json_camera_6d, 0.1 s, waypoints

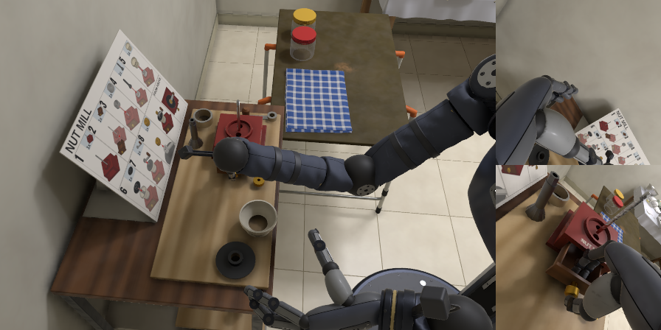R -36 10 1053, 2 59 81, 10 -80 59, 31, tips 15 23 124, 24 70 125, 6 70 125, -10 43 56, -22 41 51. L 51 140 569, -60 -58 56, 75 -65 13, 96, tips 15 12 123, 21 -106 124, 4 -106 125, -13 -107 122, -28 -104 102. Base. Camera 900, -1 -61 -80
{"right": {"position": [-0.036, 0.010, 1.053], "rotation": [-0.995, -0.070, 0.074, 0.100, -0.804, 0.587], "gripper": 0.031, "thumb": [0.015, 0.023, 0.124], "index": [0.024, 0.070, 0.125], "middle": [0.006, 0.070, 0.125], "ring": [-0.010, 0.043, 0.056], "little": [-0.022, 0.041, 0.051]}, "left": {"position": [0.051, 0.140, 0.569], "rotation": [-0.287, -0.494, -0.821, 0.750, -0.648, 0.128], "gripper": 0.096, "thumb": [0.015, 0.012, 0.123], "index": [0.021, -0.106, 0.124], "middle": [0.004, -0.106, 0.125], "ring": [-0.013, -0.107, 0.122], "little": [-0.028, -0.104, 0.102]}, "base": [0.000, 0.000, 0.000]}

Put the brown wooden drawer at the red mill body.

{"right": {"position": [-0.036, 0.010, 1.053], "rotation": [-0.995, -0.070, 0.074, 0.100, -0.804, 0.586], "gripper": 0.039, "thumb": [0.015, 0.019, 0.124], "index": [0.024, 0.074, 0.125], "middle": [0.006, 0.074, 0.125], "ring": [-0.010, 0.042, 0.058], "little": [-0.021, 0.041, 0.053]}, "left": {"position": [0.051, 0.141, 0.570], "rotation": [-0.286, -0.494, -0.821, 0.750, -0.648, 0.128], "gripper": 0.096, "thumb": [0.015, 0.012, 0.123], "index": [0.021, -0.106, 0.124], "middle": [0.004, -0.106, 0.125], "ring": [-0.013, -0.107, 0.122], "little": [-0.028, -0.104, 0.102]}, "base": [0.000, 0.000, 0.000]}
